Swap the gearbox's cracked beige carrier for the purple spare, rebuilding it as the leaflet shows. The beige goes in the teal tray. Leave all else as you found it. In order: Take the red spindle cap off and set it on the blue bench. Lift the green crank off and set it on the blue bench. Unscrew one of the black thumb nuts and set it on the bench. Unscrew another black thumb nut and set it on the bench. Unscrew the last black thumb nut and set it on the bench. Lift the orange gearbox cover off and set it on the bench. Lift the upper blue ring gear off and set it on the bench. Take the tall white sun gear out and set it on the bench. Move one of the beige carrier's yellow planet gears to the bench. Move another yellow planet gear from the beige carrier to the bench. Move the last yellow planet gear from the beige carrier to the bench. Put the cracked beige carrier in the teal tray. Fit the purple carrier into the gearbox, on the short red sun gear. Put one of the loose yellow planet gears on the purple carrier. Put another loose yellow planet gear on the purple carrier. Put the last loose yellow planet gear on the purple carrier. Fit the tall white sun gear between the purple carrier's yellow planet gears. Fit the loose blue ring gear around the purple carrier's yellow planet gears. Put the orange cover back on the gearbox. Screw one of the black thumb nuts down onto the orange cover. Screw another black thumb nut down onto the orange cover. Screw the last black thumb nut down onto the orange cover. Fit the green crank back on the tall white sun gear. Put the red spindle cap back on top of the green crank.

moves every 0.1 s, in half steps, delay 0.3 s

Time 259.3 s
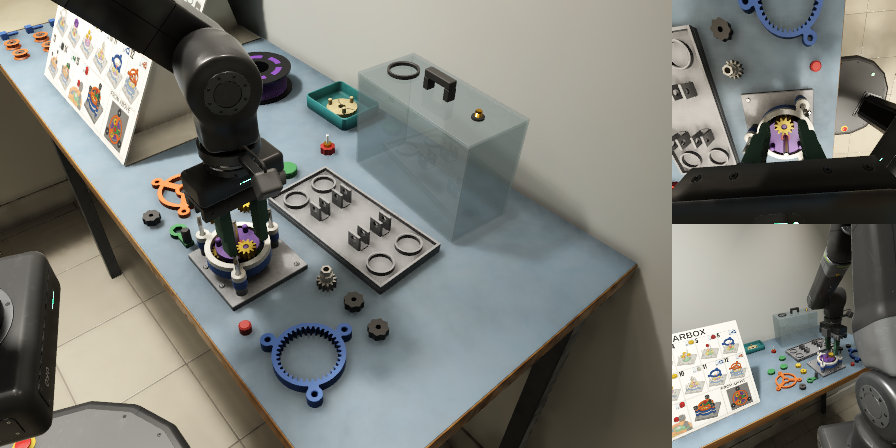C543 R471627371500600500423500436035e414496363

R469488555500430500500
R456496577500414500500
R450498591500404500500
R451506587500404500500
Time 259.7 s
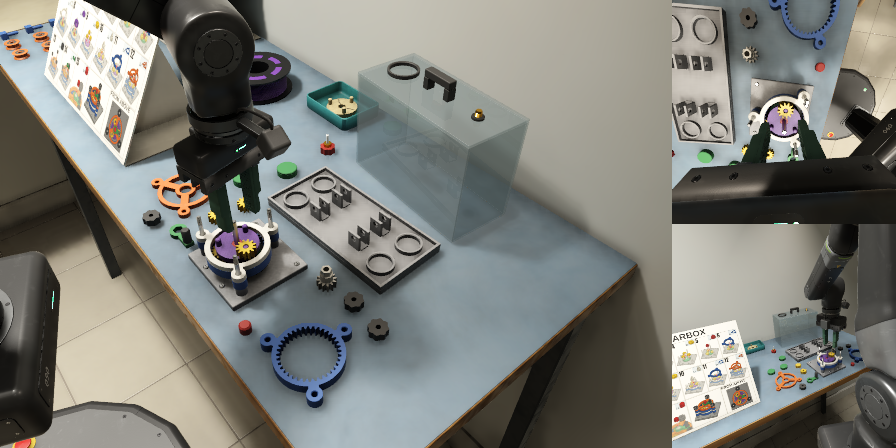C543 R469618375500600500442500418035e406493361

R456516575500410500500
R469538555502422502500
R479558536502434502500
R490566517502450500500
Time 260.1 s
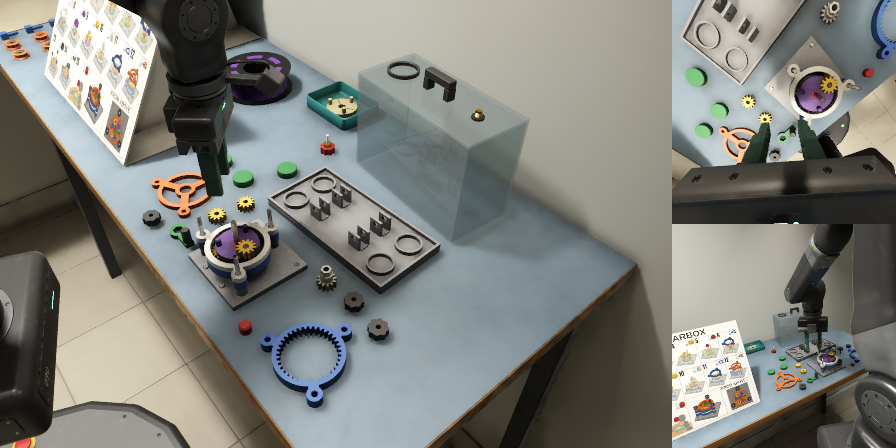C543 R460618392500600499506499400035e401493366

R496562503500464500500
R498546498500478500500
R500528498500488500500
hold
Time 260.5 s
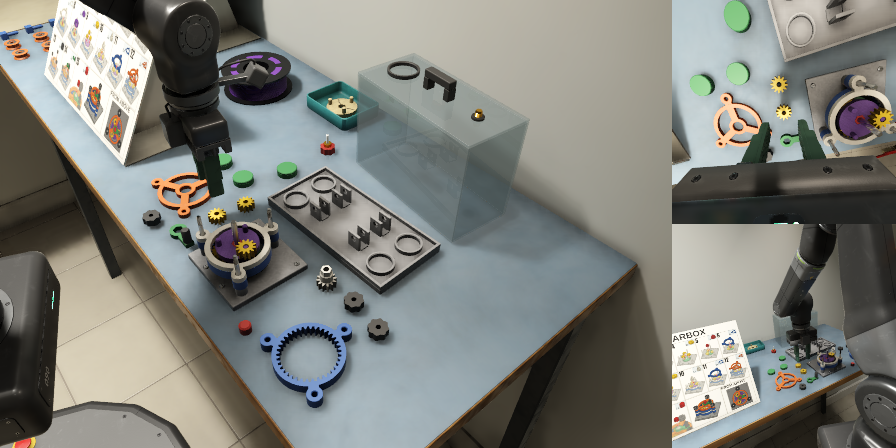C543 R455629401500600500553500415035e406496375

R500502498
hold
hold
R498506500
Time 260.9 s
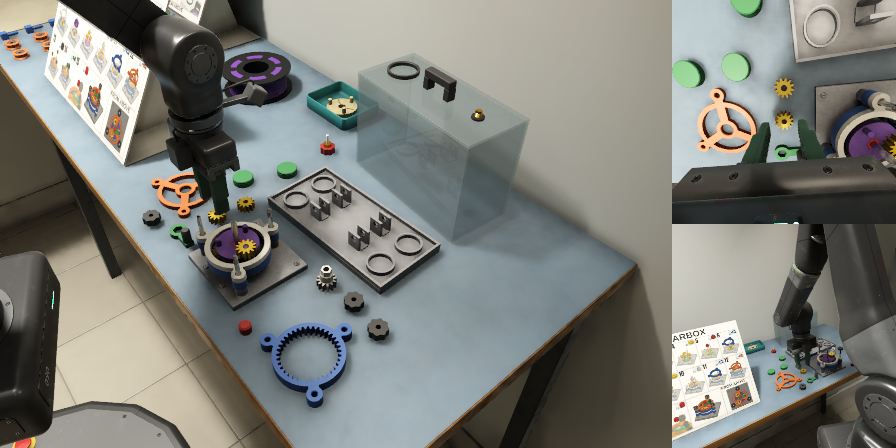C543 R455636401500600499563500422035e411499380

R498516500
R498524500
R498526498500498500500
R498522498
R498516498
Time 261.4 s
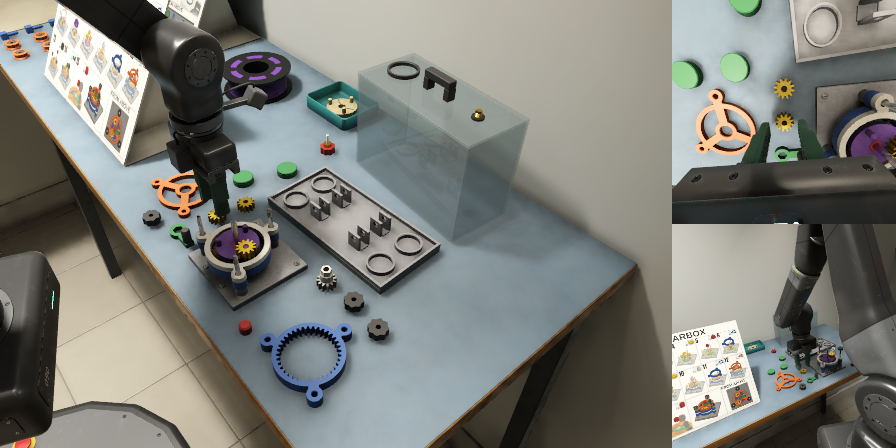C543 R455638401500600500562500422035e412500381

R498510498
hold
hold
R500498498502500500465
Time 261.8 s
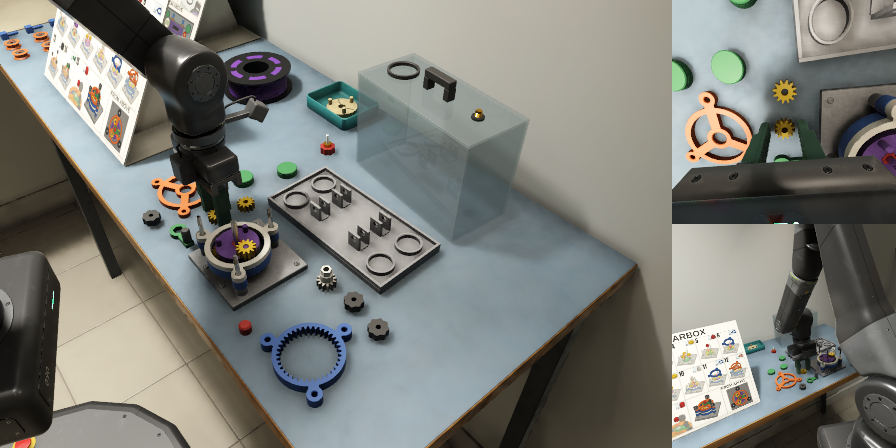C543 R455643401500600499563500422035e415502384

hold
R500498500
hold
hold
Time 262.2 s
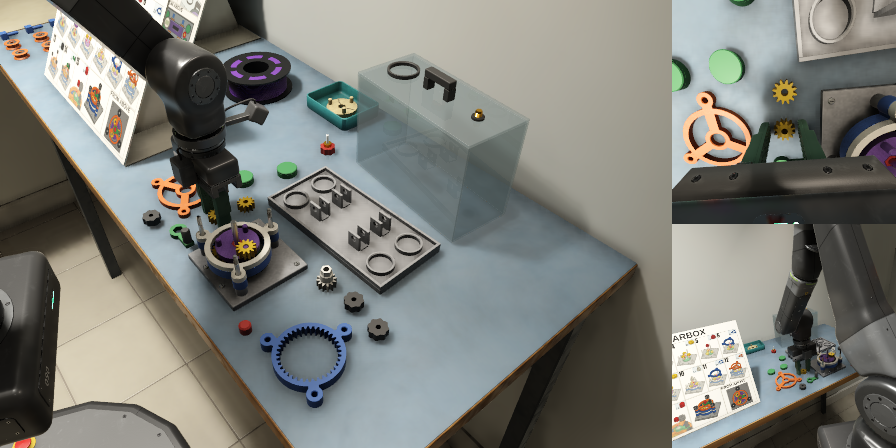C543 R455643401500600500563500422035e415503384

hold
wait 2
R498486498
R498468498500496500500
R498440498500486500500
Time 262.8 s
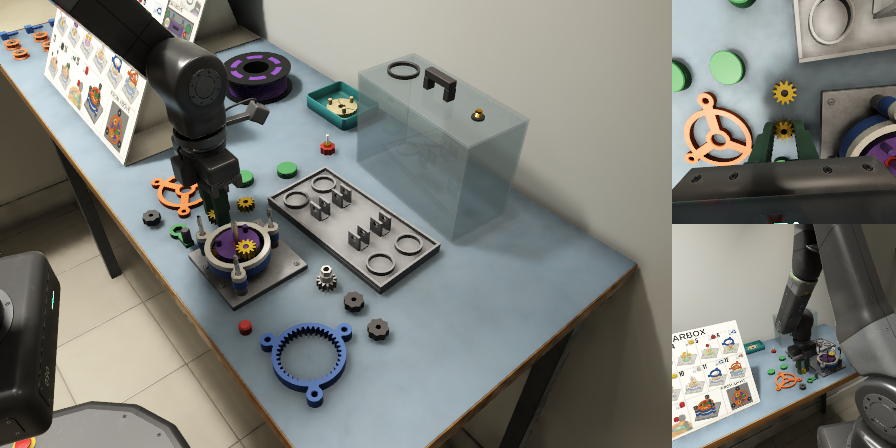C543 R455643401500600500563500422025e415503384

R500416496500476500500
R512402483500466500500
R525406465500460500500
R541430443498458500500
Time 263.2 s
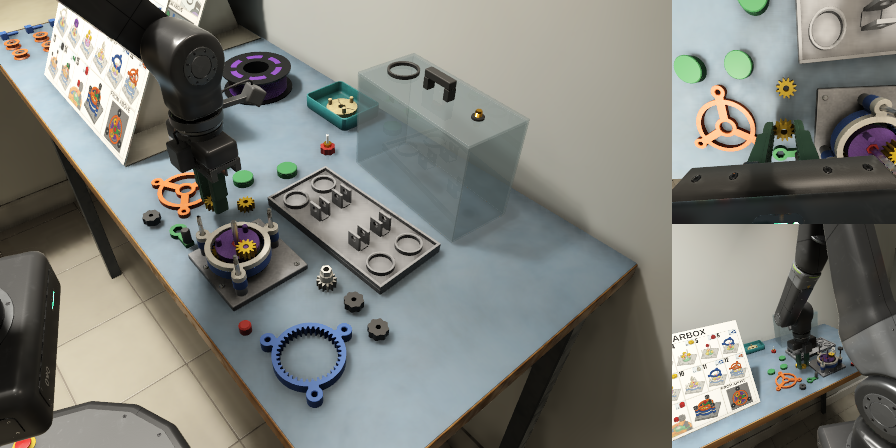C543 R455634401500600500568500427025e411499380

R553458430498460500500
R553484434500468500500
R541500445500476500500
R527510465498486498500
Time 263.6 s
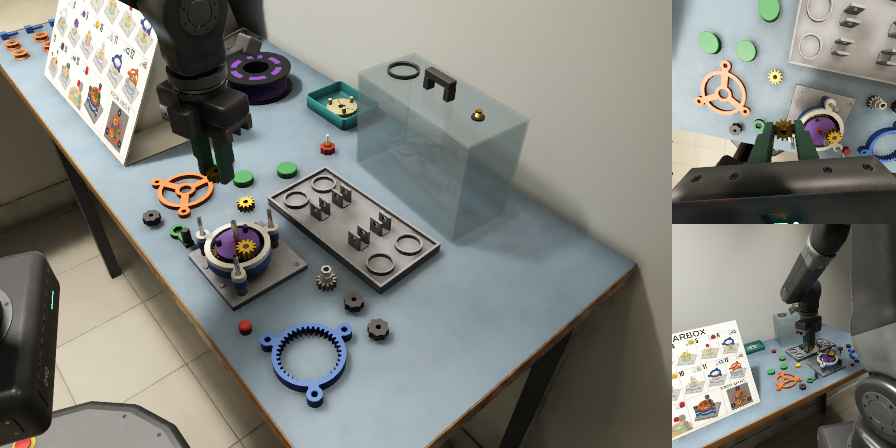C543 R461617392500600500587500450025e402493366

R512516481498492498500
hold
hold
R498500500
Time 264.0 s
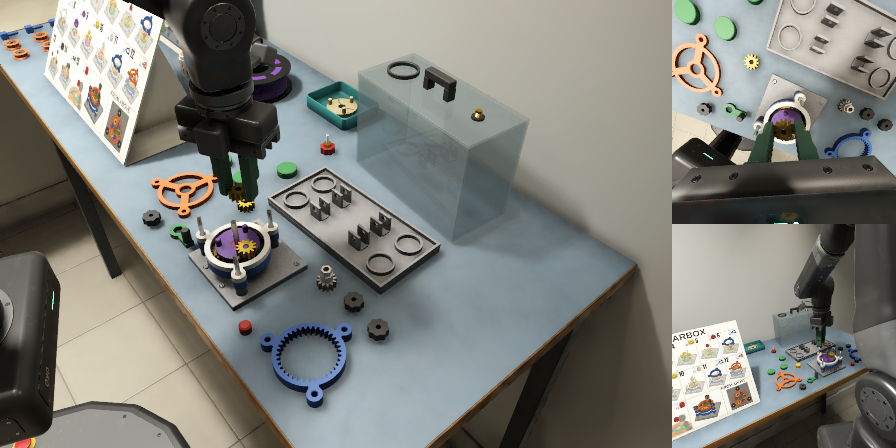C543 R469617382500600500593500464025e405494363

hold
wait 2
R498512500
R498528500
R500540502
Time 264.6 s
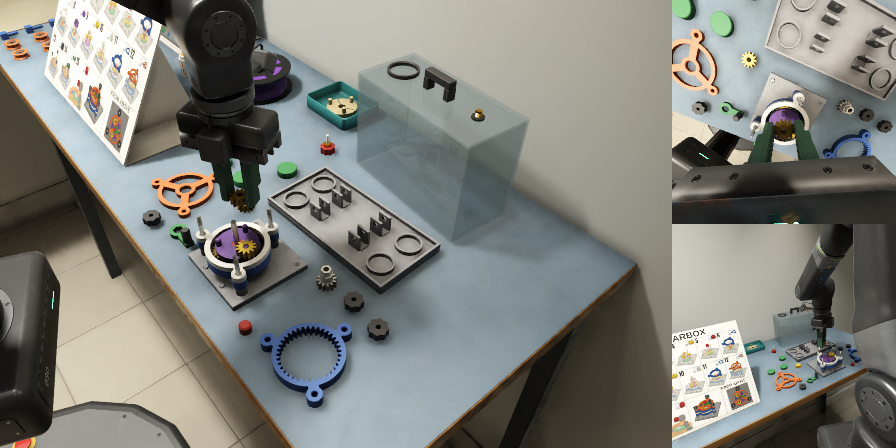C543 R469618382500600500594500465025e407494364

R498546500
R498538500
R498526500
R498518500
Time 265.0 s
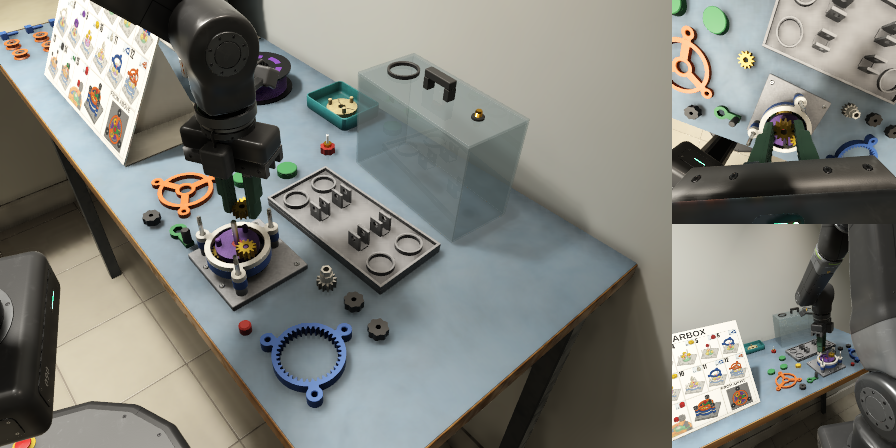C543 R469625382500600500594500465025e410495366

R498516498
hold
hold
R498498500
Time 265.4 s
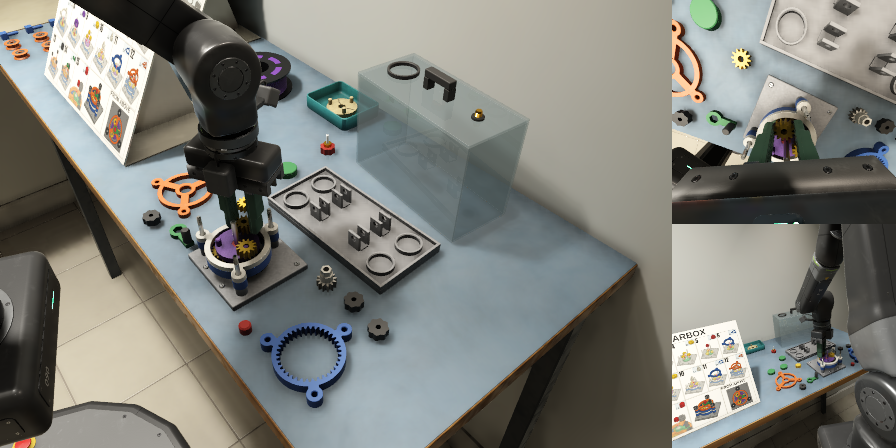C543 R469631382500600500594500465025e415498369

hold
R498500500500500500510
hold
hold
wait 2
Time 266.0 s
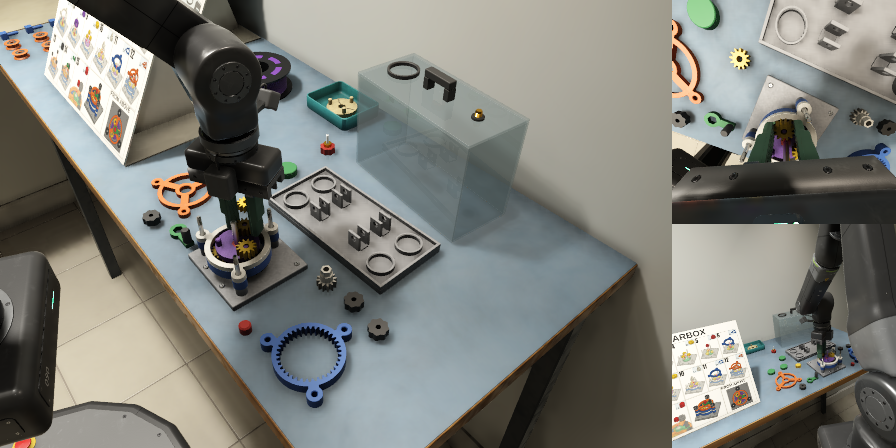C543 R469631382500600500594500465025e416498369

hold
R500486498
R500470500
R498452500500502500500
R498444504500506500500
R496450518500516500500
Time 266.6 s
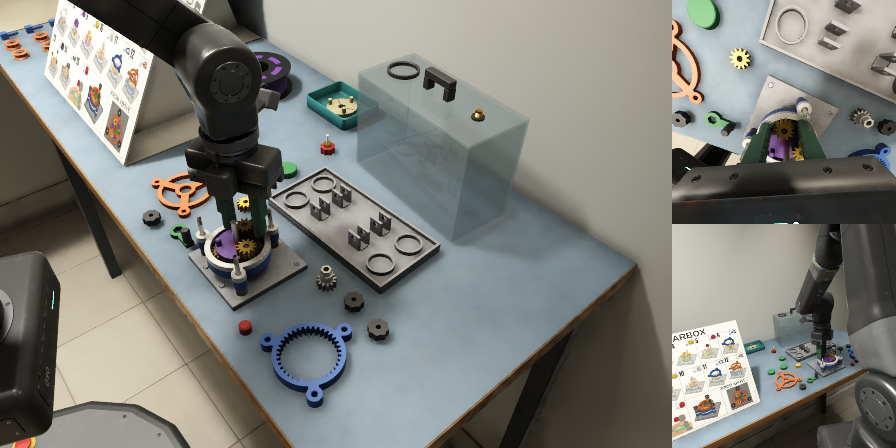C543 R469631382500600500594500465035e415498369

R491466539500524500500
R487486569500534500500
R485506591500540500500
R483532591500542500500
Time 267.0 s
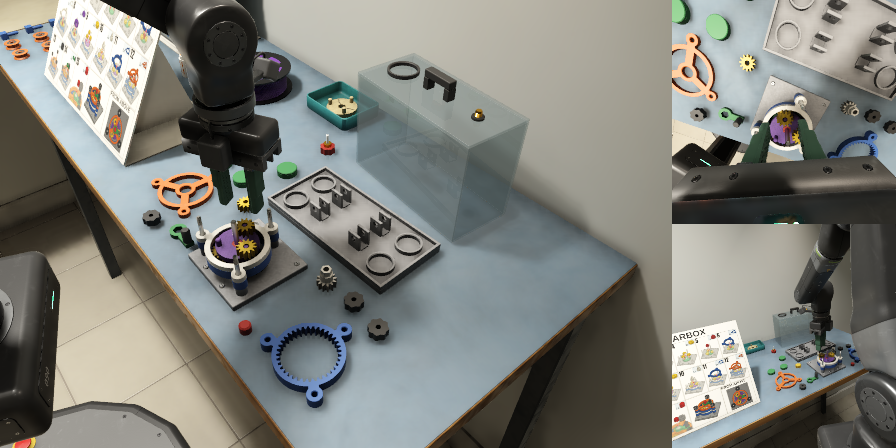C543 R469620384500600500591500459035e408495365

R485554575502540500500
R490566547502532500500
R495566524502522500500
R499550508502514500500
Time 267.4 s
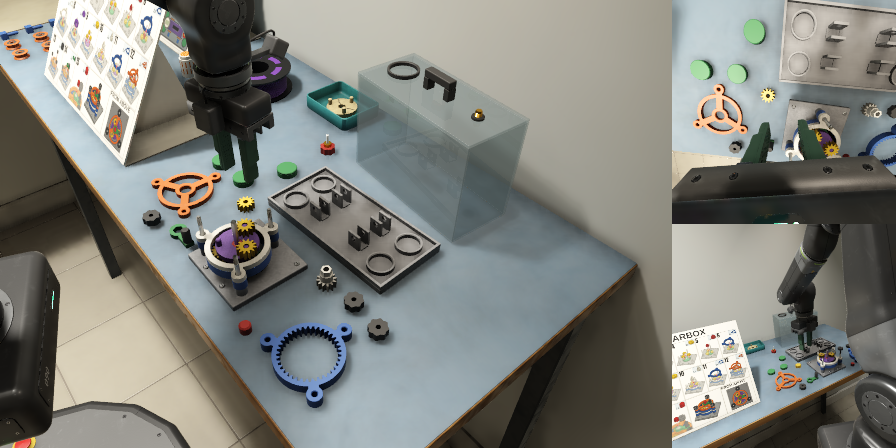C543 R466621401500600499577499436035e408496373

R500532500502508500500
R498514498
hold
R498498498500500500500
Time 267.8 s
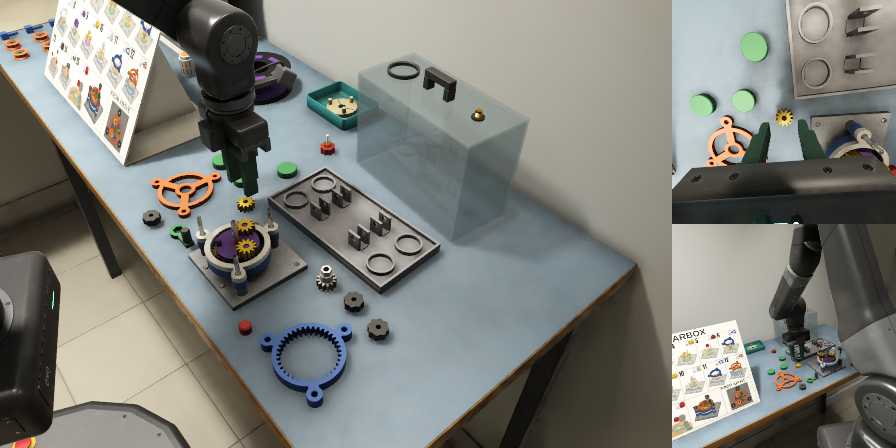C543 R465634408500600500564500423035e415502382

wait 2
R498506500
R498516500
R500524500
R500526498
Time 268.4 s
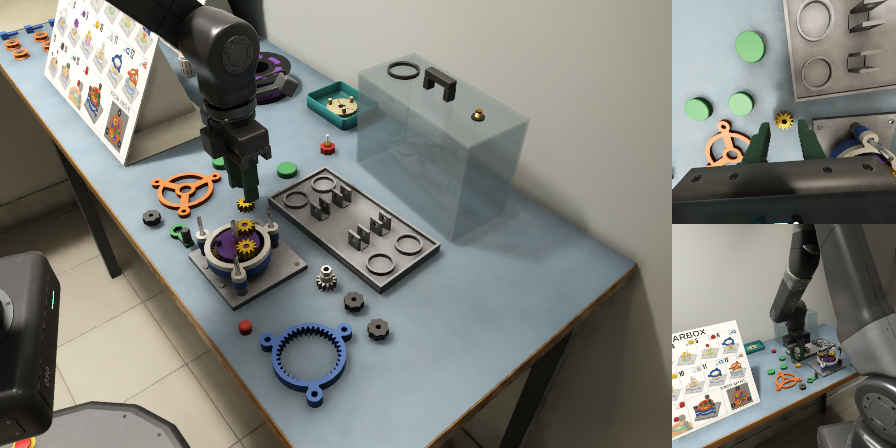C543 R465636408500600500563500422035e416503383

R498522498
R498516498
R498508498
hold
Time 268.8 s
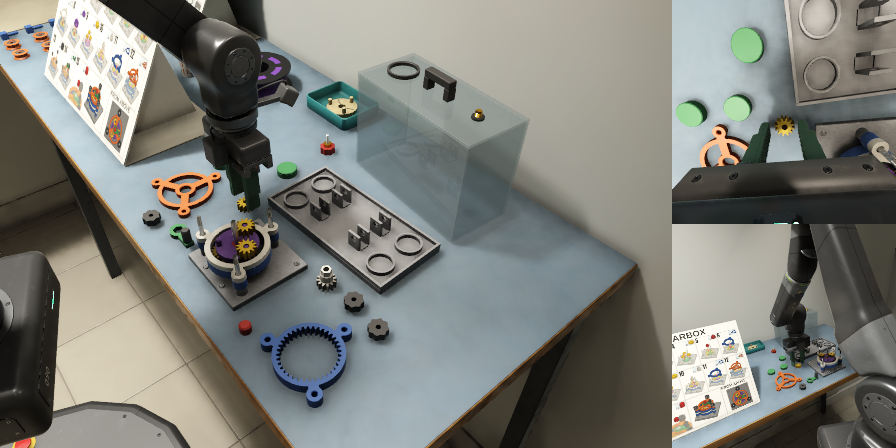C543 R465641408500600500563500422035e419505386

hold
R500498500500500500465
hold
hold
hold
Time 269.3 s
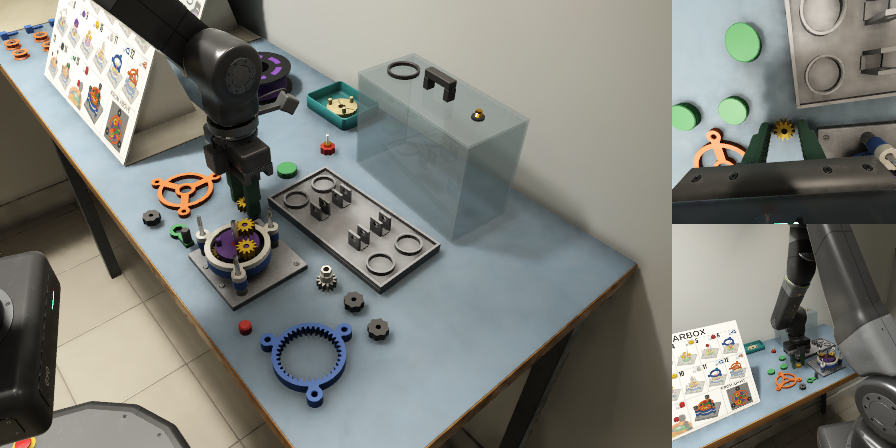C543 R465643408500600500563500422035e420506387

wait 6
R498498498
hold
hold
R498500498
hold
R498496498
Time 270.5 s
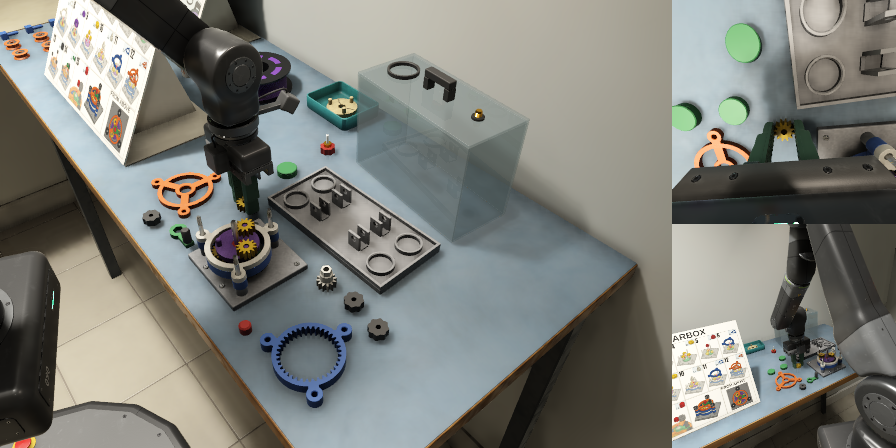C543 R465643408500600500563500422025e420506387

R498486498
R498472498500502500500
R498448498500510500500
R499424496500520500500
R496408483500528500500
R494406465500534500500
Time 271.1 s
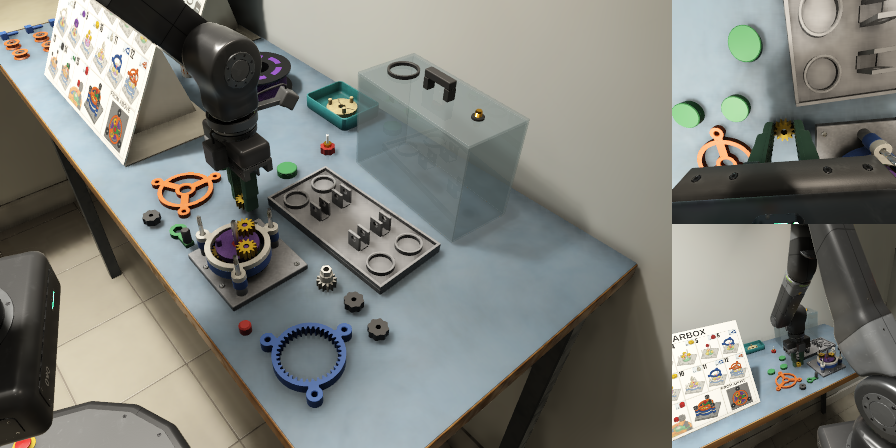C543 R465640408500600500562500422025e419505386

R492424436500536500500
R491450412500536500500
R488474400500532500500
R488490402498528500500
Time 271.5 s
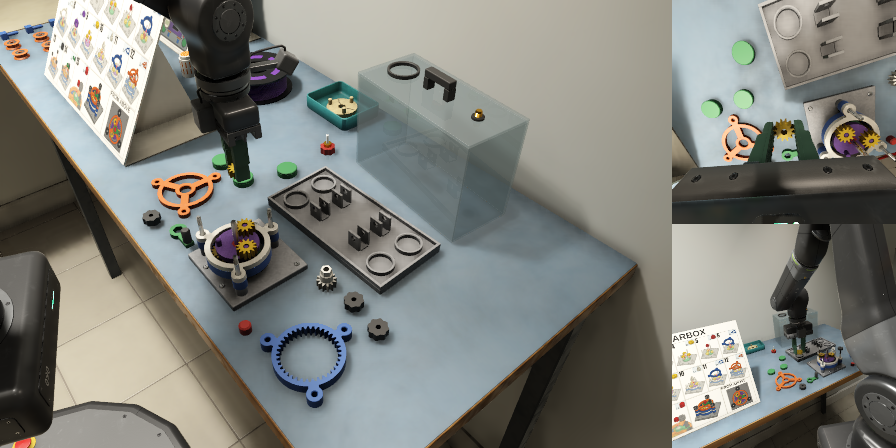C543 R464623404500600500546500411025e408497374

R490500416498522500500
R494506437498518500500
R497512461498512500500
R496514481500506500500
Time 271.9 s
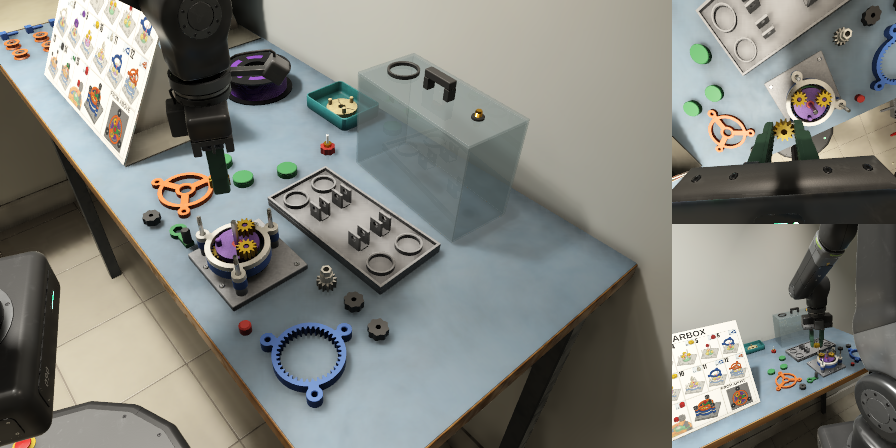C543 R462615385500600501523501403025e400492362

R499510496500502500500
hold
hold
hold
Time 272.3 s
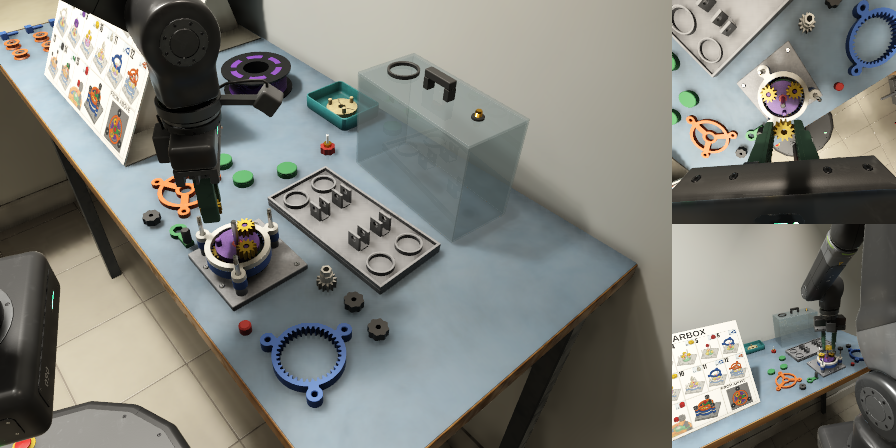C543 R461618375500600500514500401025e400492359

R500514500
R500528500500498500500
R500540500
R498544500500498500500
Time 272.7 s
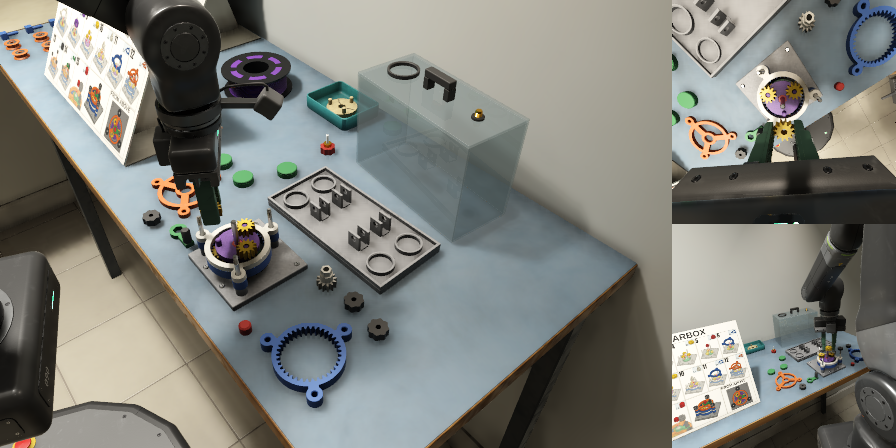C543 R461618375500600500513500401025e400492359

R498538500500498500500
R498526500
R498518500
R498516500
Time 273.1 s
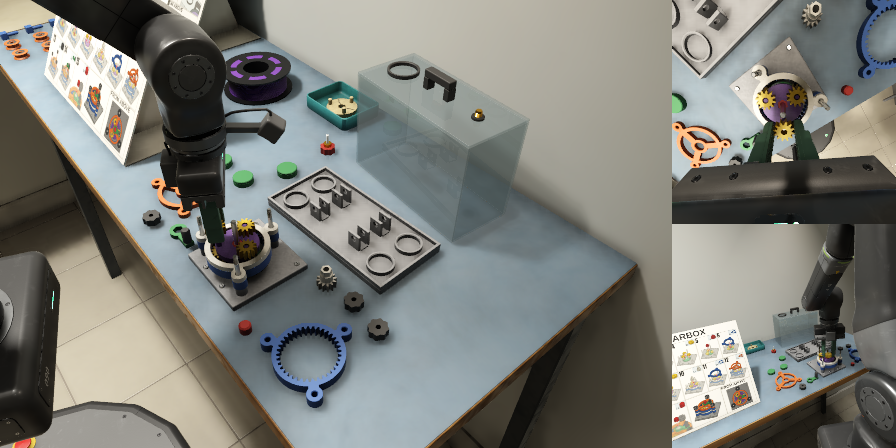C543 R461627375499600500515500401025e407494363

R500510500
hold
hold
hold
